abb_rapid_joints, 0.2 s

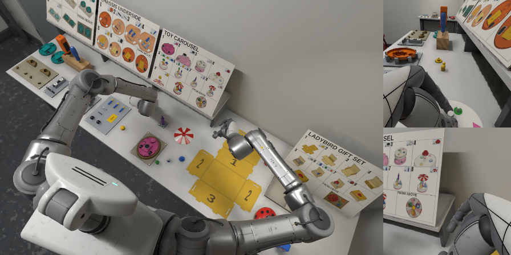R joints 42 72 -49 113 -128 40 -94, 603 -202 1043, 14 60 -79, 98 -22 0, 20, tips 16 25 122, 17 77 124, 7 47 80, -11 43 71. L joints 82 32 -118 69 -128 69 3, 740 270 873, 61 0 -79, 0 -100 0, 0, tips 17 -39 134, 17 -62 136, 7 -48 70, -11 -45 63. Torso joints 825. Base. Camera 54 -218 2015, 46 12 -88, 33 -94 4
T_ROB_R: MoveAbsJ [42.2,72.1,-48.8,113.4,-127.9,39.8,-93.8], vmax, fine, tool0;
T_ROB_R: g_MoveTo 20.1;
T_ROB_R: Set_thumb [15.6,25.3,122.0];
T_ROB_R: Set_index [17.0,76.5,124.0];
T_ROB_R: Set_middle [6.8,46.8,80.3];
T_ROB_R: Set_ring [-10.7,43.4,71.4];
T_ROB_L: MoveAbsJ [82.2,31.7,-117.9,69.2,-128.4,68.9,2.6], vmax, fine, tool0;
T_ROB_L: g_MoveTo 0.1;
T_ROB_L: Set_thumb [16.6,-38.7,134.1];
T_ROB_L: Set_index [17.3,-61.9,135.6];
T_ROB_L: Set_middle [7.1,-48.0,70.2];
T_ROB_L: Set_ring [-11.0,-44.8,62.6];
Set_torso [825.3];
Set_base [0.0,0.0,0.0];

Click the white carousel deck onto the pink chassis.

T_ROB_R: MoveAbsJ [42.2,72.2,-48.8,113.4,-128.0,39.8,-93.7], vmax, fine, tool0;
T_ROB_R: g_MoveTo 20.7;
T_ROB_R: Set_thumb [15.3,25.9,122.0];
T_ROB_R: Set_index [16.9,76.4,124.0];
T_ROB_R: Set_middle [6.8,47.0,80.1];
T_ROB_R: Set_ring [-10.7,43.3,70.9];
T_ROB_L: MoveAbsJ [82.8,31.9,-118.0,71.4,-128.6,70.1,4.0], vmax, fine, tool0;
T_ROB_L: g_MoveTo 0.0;
T_ROB_L: Set_thumb [17.4,-45.0,131.9];
T_ROB_L: Set_index [18.2,-55.6,133.2];
T_ROB_L: Set_middle [7.1,-48.3,69.9];
T_ROB_L: Set_ring [-11.5,-45.1,62.4];
